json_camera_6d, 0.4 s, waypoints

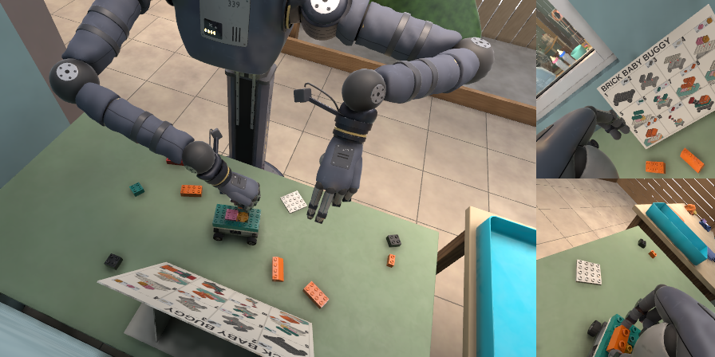R -65 67 898, -7 58 81, 99 13 -1, 15, tips 15 25 124, 15 66 125, 7 45 63, -10 43 56, -22 42 51. L 105 38 663, -8 58 81, 29 -76 58, 76, tips 15 -1 124, 24 -92 125, 7 -92 125, -10 -41 66, -21 -39 59. Base. Camera 883, 8 -58 -81
{"right": {"position": [-0.065, 0.067, 0.898], "rotation": [0.106, -0.802, 0.589, 0.992, 0.127, -0.005], "gripper": 0.015, "thumb": [0.015, 0.025, 0.124], "index": [0.015, 0.066, 0.125], "middle": [0.007, 0.045, 0.063], "ring": [-0.010, 0.043, 0.056], "little": [-0.022, 0.042, 0.051]}, "left": {"position": [0.105, 0.038, 0.663], "rotation": [-0.955, -0.277, 0.109, 0.287, -0.763, 0.579], "gripper": 0.076, "thumb": [0.015, -0.001, 0.124], "index": [0.024, -0.092, 0.125], "middle": [0.007, -0.092, 0.125], "ring": [-0.010, -0.041, 0.066], "little": [-0.021, -0.039, 0.059]}, "base": [0.000, 0.000, 0.000]}

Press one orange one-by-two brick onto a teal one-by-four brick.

{"right": {"position": [-0.065, 0.070, 0.901], "rotation": [0.101, -0.798, 0.594, 0.992, 0.123, -0.004], "gripper": 0.000, "thumb": [0.016, 0.043, 0.119], "index": [0.018, 0.049, 0.120], "middle": [0.007, 0.044, 0.063], "ring": [-0.010, 0.043, 0.056], "little": [-0.021, 0.041, 0.052]}, "left": {"position": [0.105, 0.037, 0.663], "rotation": [-0.955, -0.277, 0.109, 0.288, -0.763, 0.580], "gripper": 0.076, "thumb": [0.015, 0.000, 0.124], "index": [0.024, -0.092, 0.125], "middle": [0.007, -0.092, 0.125], "ring": [-0.010, -0.041, 0.065], "little": [-0.021, -0.039, 0.059]}, "base": [0.000, 0.000, 0.000]}
